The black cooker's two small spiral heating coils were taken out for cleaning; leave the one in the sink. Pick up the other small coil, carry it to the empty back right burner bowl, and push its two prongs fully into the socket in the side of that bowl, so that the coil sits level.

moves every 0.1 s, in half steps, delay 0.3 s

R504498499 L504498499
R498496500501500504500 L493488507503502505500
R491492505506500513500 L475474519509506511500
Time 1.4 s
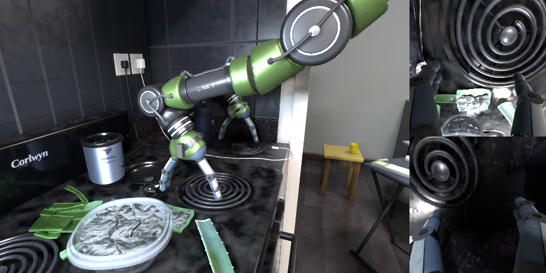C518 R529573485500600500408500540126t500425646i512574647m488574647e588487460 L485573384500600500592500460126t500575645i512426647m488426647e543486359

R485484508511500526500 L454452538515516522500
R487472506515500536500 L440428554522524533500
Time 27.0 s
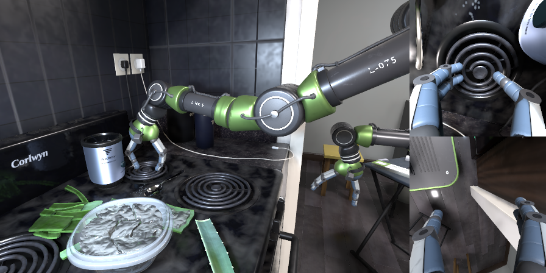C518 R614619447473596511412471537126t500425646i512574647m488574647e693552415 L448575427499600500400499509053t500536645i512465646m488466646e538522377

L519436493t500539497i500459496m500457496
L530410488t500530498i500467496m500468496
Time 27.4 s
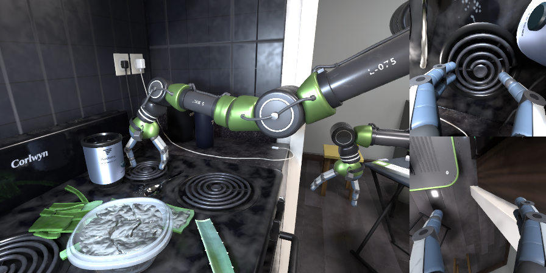C518 R614619447473596511412471537126t500425646i512574647m488574647e693553415 L449572426500600500400500509090t500553646i512447647m488445647e538523376

L572424459m500501501
R500500498 L579432454
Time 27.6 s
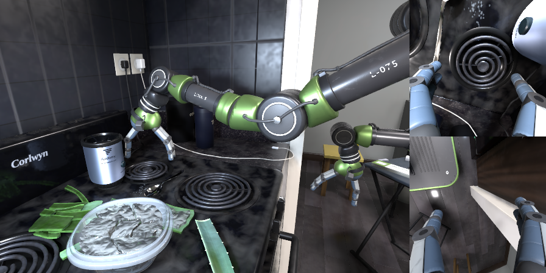C518 R614619447473596511412471537126t500425646i512574647m488574647e693552415 L451563425499600500400499510126t500574644i512425644m488424644e539525376

L581436451i500501501
L579440450
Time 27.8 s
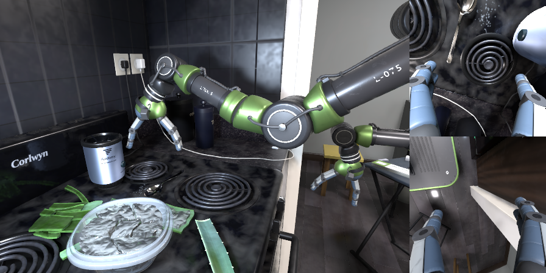C518 R614619447473596511412471537126t500425646i512574647m488574647e693552415 L457555423499600501400499510126t500579643i512421644m488421644e542528375

L568450457t500499500
L553462467
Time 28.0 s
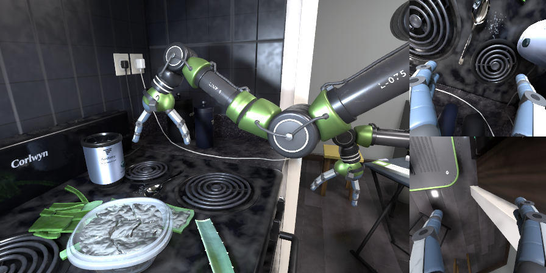C518 R614619447473596511412471537126t500425646i512574647m488574647e693552415 L464549419498600501400498510126t500579643i512421644m488422644e545533373

L531476480
hold
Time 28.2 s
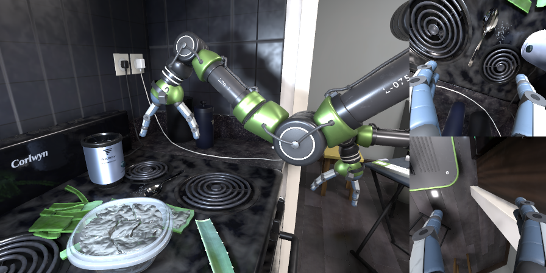C518 R614619447473596511412471537126t500425646i512574647m488574647e693552415 L471544414498600501400498510126t500579643i512422645m488422645e548536372

L505496497
hold
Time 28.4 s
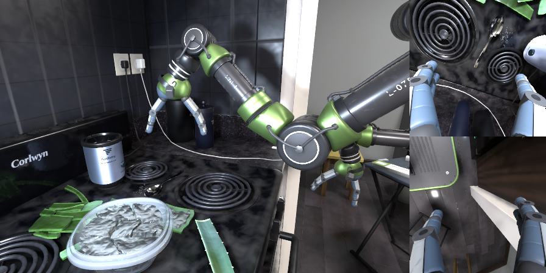C518 R614619447473596511412471537126t500425646i512574647m488574647e693552415 L476541412499600501400498510126t500578643i512422645m488422645e549538371

hold
hold
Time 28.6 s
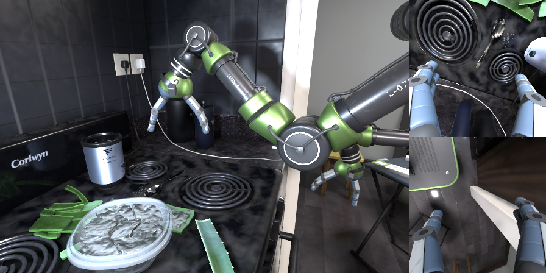C518 R614619447473596511412471537126t500425646i512574647m488574647e693553415 L476540411499600500400499510126t500578643i512422645m488422645e550539370

hold
hold
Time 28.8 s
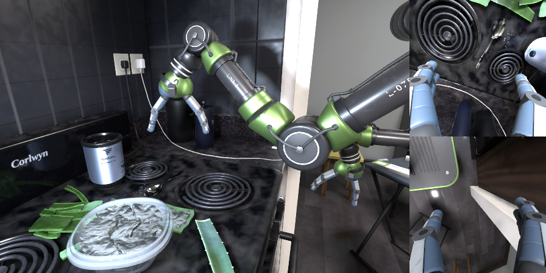C518 R614619447473596511412471537126t500425646i512574647m488574647e693553415 L476540411499600500400499510126t500578643i512422645m488422645e550539370

hold
hold
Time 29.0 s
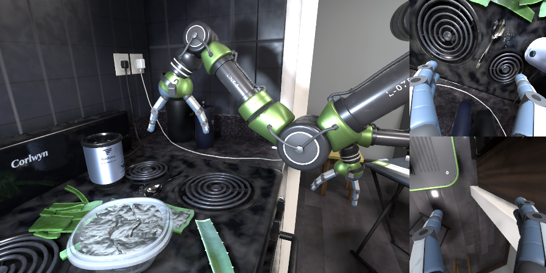C518 R614619447473596511412471537126t500425646i512574647m488574647e693552415 L476540411499600500400499510126t500578643i512422645m488422645e549539370

hold
hold
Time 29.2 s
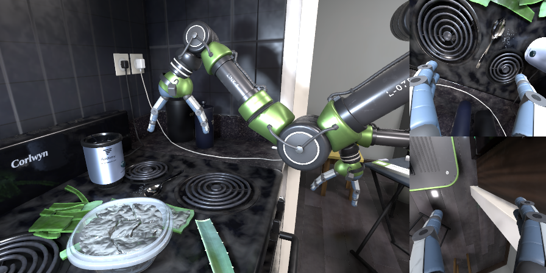C518 R614619447473596511412471537126t500425646i512574647m488574647e693552415 L476540411499600500400499510126t500578643i512422645m488422645e549538370

hold
hold
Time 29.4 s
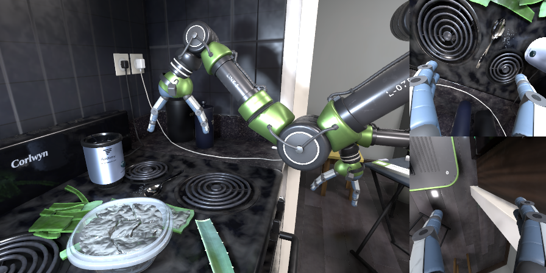C518 R614619447473596511412471537126t500425646i512574647m488574647e693552415 L476540411499600500400499510126t500578643i512422645m488422645e549538370

done
